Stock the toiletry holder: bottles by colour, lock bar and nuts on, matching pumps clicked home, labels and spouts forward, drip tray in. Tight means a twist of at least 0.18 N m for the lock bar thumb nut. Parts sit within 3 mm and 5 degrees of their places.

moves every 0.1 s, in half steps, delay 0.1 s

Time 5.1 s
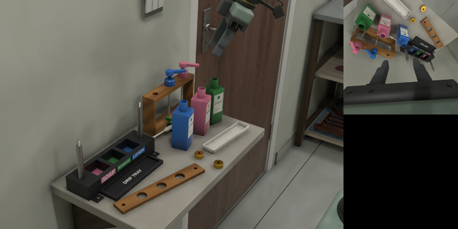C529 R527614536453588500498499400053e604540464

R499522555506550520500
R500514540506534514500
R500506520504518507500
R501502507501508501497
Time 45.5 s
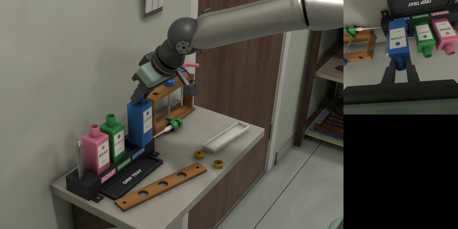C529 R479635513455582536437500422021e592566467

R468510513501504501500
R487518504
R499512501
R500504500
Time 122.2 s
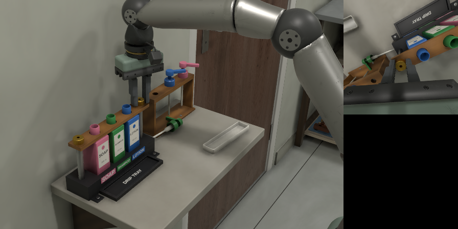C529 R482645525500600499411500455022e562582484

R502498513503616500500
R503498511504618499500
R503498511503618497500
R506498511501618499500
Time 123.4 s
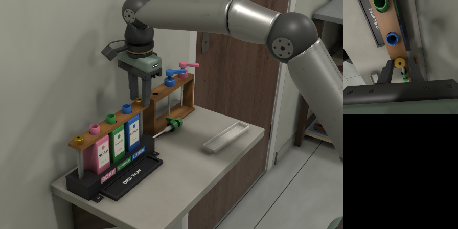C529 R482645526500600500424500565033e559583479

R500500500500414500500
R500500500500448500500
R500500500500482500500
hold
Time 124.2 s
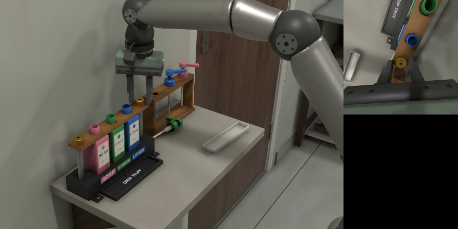C529 R482645526500600500401500512024e561582481

R501500499500554500500
R501500501500554500500
R500500500500540500500
R500500500500526500500
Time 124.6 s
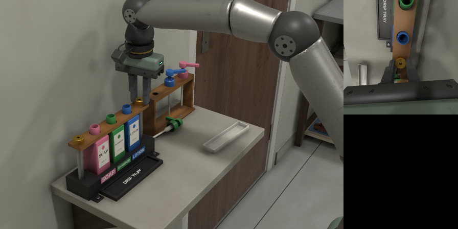C529 R482645526500600500412500547023e560583479

R500500500500498500500
hold
hold
hold
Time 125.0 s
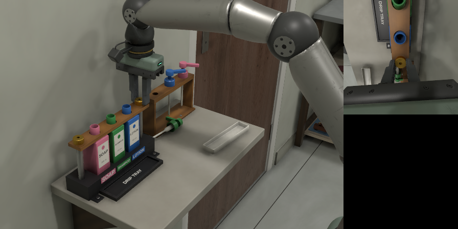C529 R482645526500600500414500552023e560583479

hold
R500498500500498500512
R500496500
hold
hold
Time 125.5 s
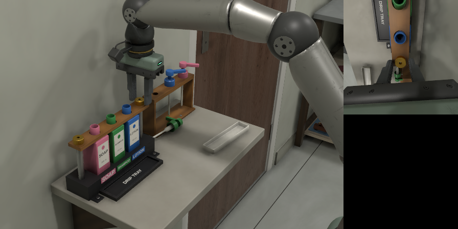C529 R482645526500600500414500551034e560583479

hold
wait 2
R500484500
R501470501500498500497
R509468506503492500500
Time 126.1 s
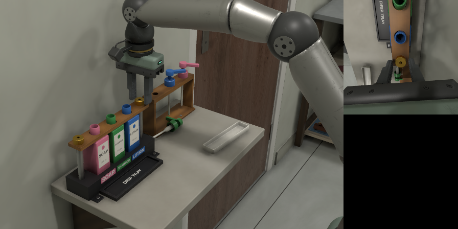C529 R482643526500600500414500551034e560583479

R518480510506482497500
R536506518513464496500
R550532529518448496500
R558544538520436497500
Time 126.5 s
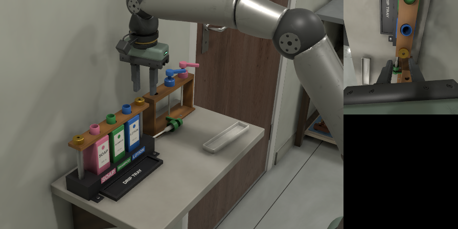C529 R486640528501600505407499537034e563580478

R560552545523430500489
R553556549525430503500
R543554550524430504500
R530554558521430507500
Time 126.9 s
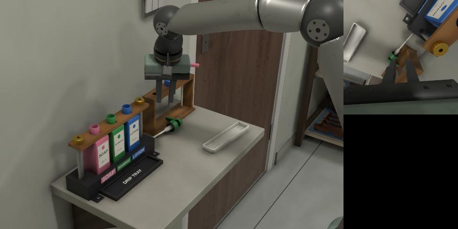C529 R499651538495597522401498486020e575573476

R525554563520430511500
R516552561517434514500
R511546558516440515500
R506534545511456511500
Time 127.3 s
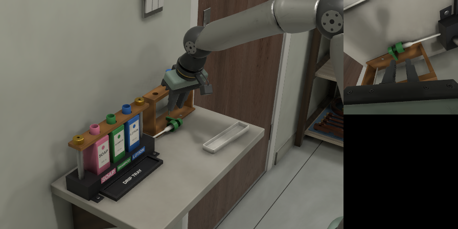C529 R505663551474592528421497438020e582571480

R506522528507472507500
R502510513504486504500
hold
R499500499500498500500
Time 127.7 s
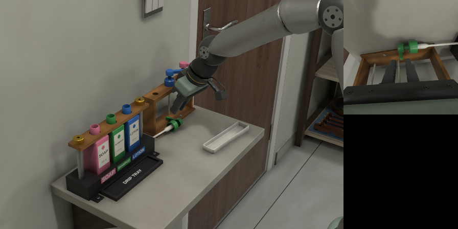C529 R506668558462589526438497421020e586573488

hold
hold
R496510501
R490524504
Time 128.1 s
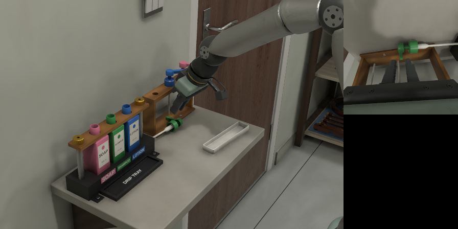C529 R506668558462589526439497421020e586573488

R487532507499500499500
R486534509
R487530507
R492524506
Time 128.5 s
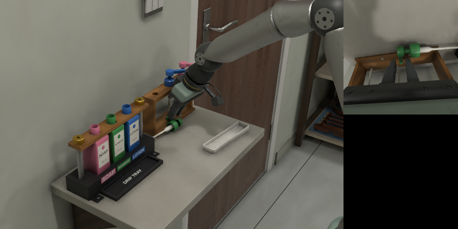C529 R503675559462589525439496421020e582575492

R493516504
hold
hold
R497516500
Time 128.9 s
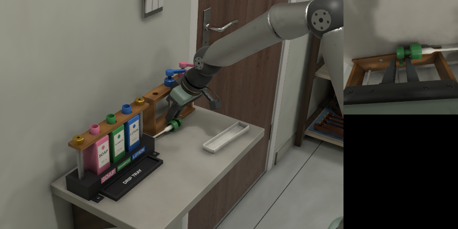C529 R502676560461588527439497421020e581576492

R497514500494500497497
R499510499499500501500
R501506499503500506500
R503504497506500508500
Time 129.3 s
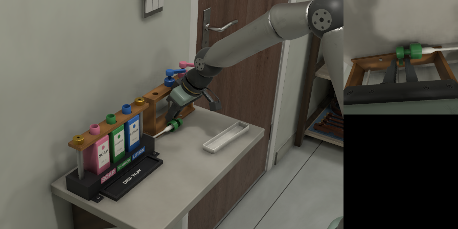C529 R502676560459587528439497421017e582576492

R501500499506500508500
R499504501503500506500
R496508504
R494508503
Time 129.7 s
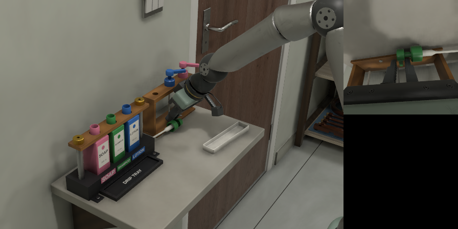C529 R502677560454583531439496421017e584575492

hold
hold
R499502501500500500483
hold
hold
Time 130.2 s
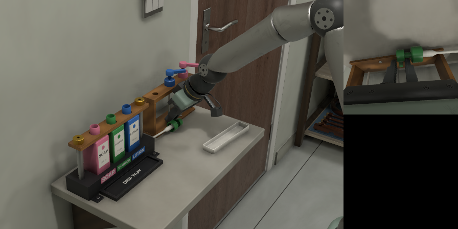C529 R502677560455583531439496421017e583576493

hold
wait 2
R504490496
R511478491
R521464487
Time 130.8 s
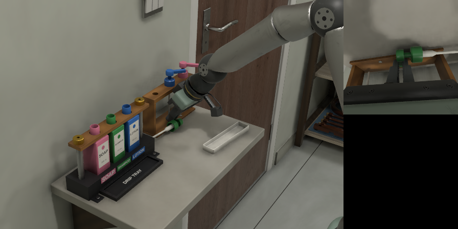C529 R502677560455583531439496421008e584575492

R524460484
R520464486
R514474491
R507488496
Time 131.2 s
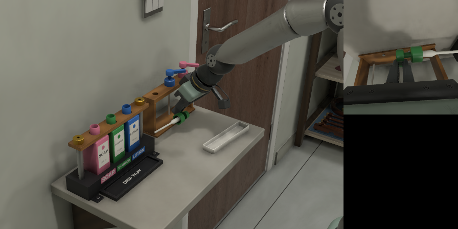C529 R506670557454583532439496421008e589571487

hold
hold
hold
R497490492503494494500
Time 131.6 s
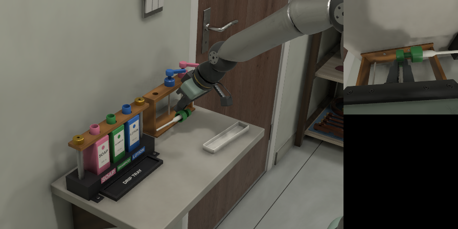C529 R507667556455583531439496421008e590570485

R493476479508486486500
R485460461518476476500
R480448449527468470500
R475436442534464469500
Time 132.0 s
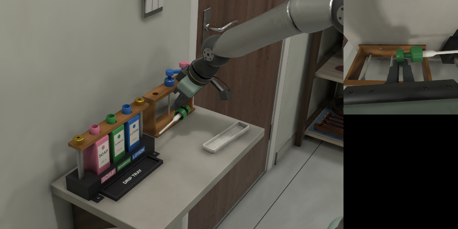C529 R505661550461586534451512414008e589569480

R475432439538464470500
R472430439542462474500
R468428441544460478500
R465428441546462484500
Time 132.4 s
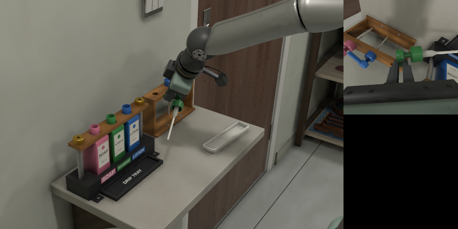C529 R499646537468581549482545413008e591566468

R460430441548462488500
R453432443549460492500
R447436445549460498500
R441440445548462505500
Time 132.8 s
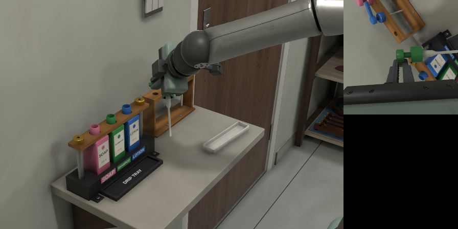C529 R489630524457563564510575434008e596564461

R436442448545462511500
R433444451543464514500
R434446453540464517500
R434448450540464519500
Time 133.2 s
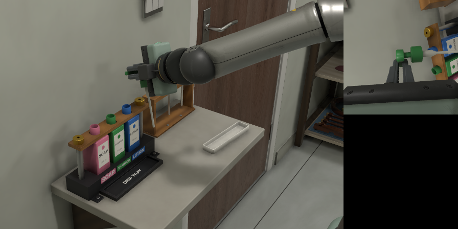C529 R477619514437540567518591463008e597564458

R437450450537466522500
R443456453531468525500
R451460458524472524500
R467476471517480517500
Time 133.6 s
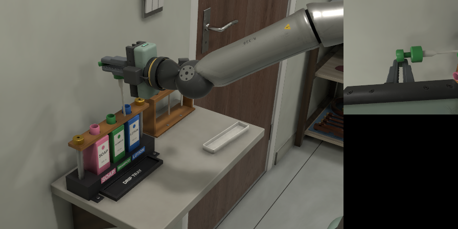C529 R462608502416508553506600495008e593564459

R481492482510488510500
hold
hold
hold
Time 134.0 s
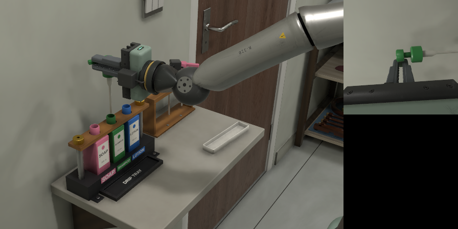C529 R459606499412500547500600501008e591565460

hold
R500518500
R500540500
R500562500
R500574500
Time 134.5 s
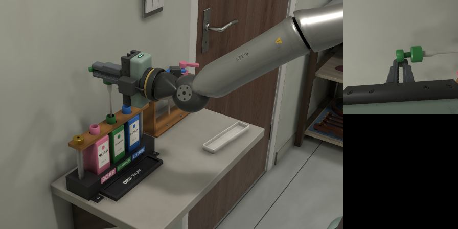C529 R459612499412500547500600501008e589566461

R500576500
R500568500
R500554500
R499544501
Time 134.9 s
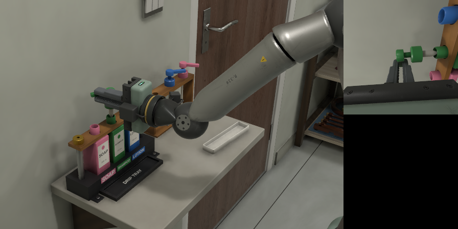C529 R459627499412500547500600501008e580569464

R500532500
R500524500
R500518500
R500516500
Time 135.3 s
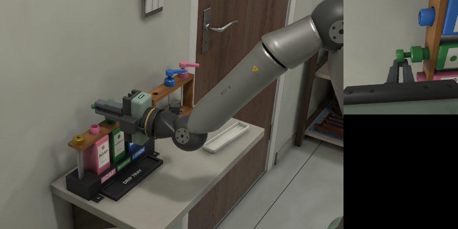C529 R459634499412500547500600501008e575571465

R500510500
R500504500
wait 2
R500500500500500500510
R500498500
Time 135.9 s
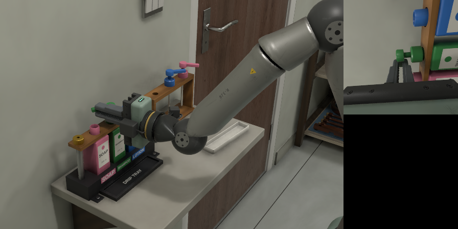C529 R459636499412500547500600501008e574571466

hold
hold
hold
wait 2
R515500493
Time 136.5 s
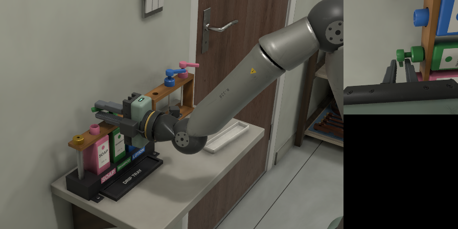C529 R459635499412500547500600501018e574571466

R531500486
R542498480499502501500
R545498480494506506500
R542494491486518514500
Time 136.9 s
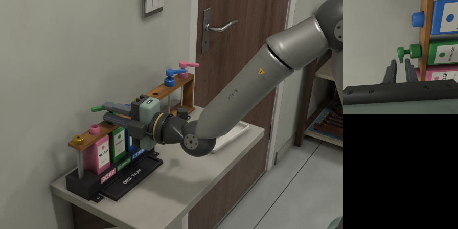C529 R465635496412499548500600501018e578569464

R534490505476530521503
R528488514471538530500
R526486517468542533500
R523488520466544534500
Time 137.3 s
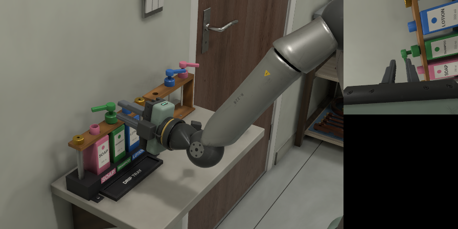C529 R473633496424495565482597486021e578569461

R521486518466544537506
R517488520468544536500
R516488518468542536503
R513492518468542536500
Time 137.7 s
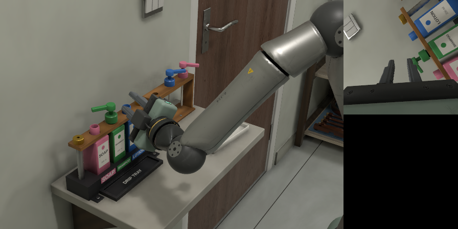C529 R477630501450497587451583475027e573571460

R510492518468542536503
R509492517466542537500
R509492517466542537504
R504494516468542536500
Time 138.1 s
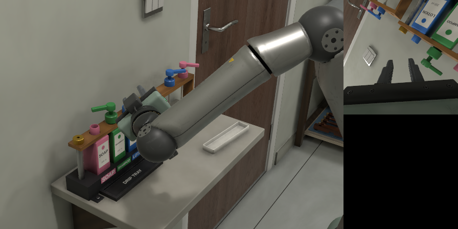C529 R480628504479510597422559477033e568574461

R503496514468540536503
R502496513468540536500
R500496511465540536503e480516523
R496498510464540534500
